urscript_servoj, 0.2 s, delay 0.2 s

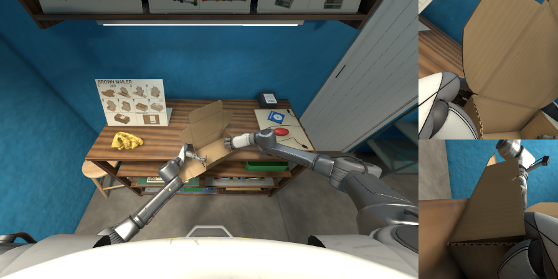R joints 37 44 -68 70 -35 31 23, 643 -129 845, 63 35 -70, -40 91 10, 16, tips 16 34 134, 25 65 135, 7 67 135, -12 67 132. L joints 3 18 -36 85 -23 0 119, 584 46 868, 29 -92 -27, -95 -31 1, 104, tips 7 22 126, 24 -127 126, 6 -127 127, -11 -128 123. Torso joints 852. Base. Head 0 52. Camera 130 -1 1543, 61 0 -79, 0 -100 0
servoj([0.6379, 0.7606, -1.1914, 1.2226, -0.6123, 0.5492, 0.3955]) # right
rq_move(216) # right
set_thumb([0.016, 0.034, 0.134]) # right
set_index([0.025, 0.065, 0.135]) # right
set_middle([0.007, 0.067, 0.135]) # right
set_ring([-0.012, 0.067, 0.132]) # right
servoj([0.0465, 0.3076, -0.6297, 1.4898, -0.3970, 0.0023, 2.0855]) # left
rq_move(0) # left
set_thumb([0.007, 0.022, 0.126]) # left
set_index([0.024, -0.127, 0.126]) # left
set_middle([0.006, -0.127, 0.127]) # left
set_ring([-0.011, -0.128, 0.123]) # left
set_torso([0.852])
set_base([0.000, 0.000, 0.0000])
set_head([0.0005, 0.9124])

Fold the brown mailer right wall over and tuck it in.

servoj([0.6373, 0.7612, -1.1910, 1.2244, -0.6124, 0.5479, 0.3961]) # right
rq_move(223) # right
set_thumb([0.016, 0.036, 0.134]) # right
set_middle([0.007, 0.066, 0.135]) # right
set_ring([-0.012, 0.065, 0.132]) # right
servoj([0.0034, 0.4232, -0.6223, 1.5778, -0.3562, 0.0179, 2.1130]) # left
set_thumb([0.006, 0.035, 0.118]) # left
set_index([0.024, -0.137, 0.117]) # left
set_middle([0.006, -0.137, 0.117]) # left
set_ring([-0.011, -0.135, 0.115]) # left
set_base([0.000, 0.000, -0.0001])
